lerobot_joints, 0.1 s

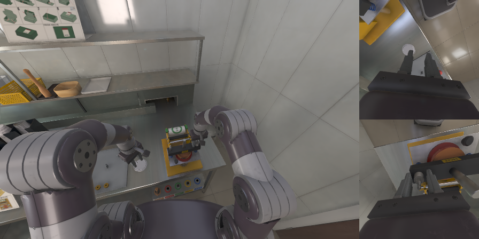R joints -11 16 40 79 0 44 -3, 466 -107 242, 1 1 -100, -25 97 0, 38. L joints 8 -16 42 114 1 40 50, 319 222 294, 1 -1 -100, -85 52 -1, 32. Torso joints 849. Base. Camera 24 1 879, 72 0 -69, 0 -100 0
{"right_j1.pos": -11.2, "right_j2.pos": 16.1, "right_j3.pos": 40.4, "right_j4.pos": 78.8, "right_j5.pos": 0.4, "right_j6.pos": 44.2, "right_j7.pos": -3.4, "right_grip.pos": 41, "left_j1.pos": 7.7, "left_j2.pos": -16.2, "left_j3.pos": 42.3, "left_j4.pos": 113.7, "left_j5.pos": 0.7, "left_j6.pos": 39.7, "left_j7.pos": 50.2, "left_grip.pos": 34, "t1.pos": 849.3, "forward.pos": 0.0, "left.pos": 0.0, "turn_left.pos": 0.0}

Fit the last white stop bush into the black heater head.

{"right_j1.pos": -11.1, "right_j2.pos": 15.7, "right_j3.pos": 39.6, "right_j4.pos": 78.6, "right_j5.pos": 0.4, "right_j6.pos": 45.7, "right_j7.pos": -3.4, "right_grip.pos": 41, "left_j1.pos": 10.0, "left_j2.pos": -14.0, "left_j3.pos": 42.8, "left_j4.pos": 111.9, "left_j5.pos": 0.8, "left_j6.pos": 38.8, "left_j7.pos": 48.4, "left_grip.pos": 34, "t1.pos": 849.4, "forward.pos": -0.1, "left.pos": 0.1, "turn_left.pos": 0.0}
